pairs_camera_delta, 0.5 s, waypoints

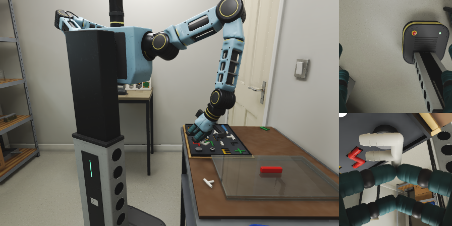R 104 109 883, -39 72 58, -68 21 -71, 0, tips 19 -7 109, 19 8 110, -19 6 108, -19 -6 108. L -334 -283 1412, -1 96 29, 87 15 -48, 112, tips 19 66 131, 19 -66 131, -19 -66 131, -19 66 131. Base. Camera 430, 1 -96 -29

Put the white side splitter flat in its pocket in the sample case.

R: position x=-2 y=-10 z=+32 rotation rx=+0.7 ry=-52.3 rz=-15.8 thumb thumb_x=+0 thumb_y=+4 thumb_z=-3 index index_x=+0 index_y=-7 index_z=-5 middle middle_x=+0 middle_y=-4 middle_z=-3 ring ring_x=+0 ring_y=+4 ring_z=-3 | L: position x=+0 y=+0 z=+1 rotation rx=+0.0 ry=+0.0 rz=-0.1 | base forward=+0 left=+0 turn_left=+0.0
